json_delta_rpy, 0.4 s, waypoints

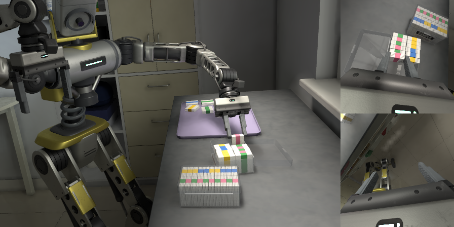R 316 -342 309, 0 0 -100, 0 -100 0, 110. L 592 113 90, 42 -56 -72, -80 -60 0, 37. Base. Camera 1012 -797 518, -56 76 -33, 82 57 -8

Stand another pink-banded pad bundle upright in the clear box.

{"left": {"position": {"x": 3.4, "y": -4.9, "z": -9.9}, "rotation": {"roll": 0.0, "pitch": -0.1, "yaw": 0.1}, "grip": 0.33}, "base": {"forward": -0.1, "left": 0.0, "turn_left": 0.0}}
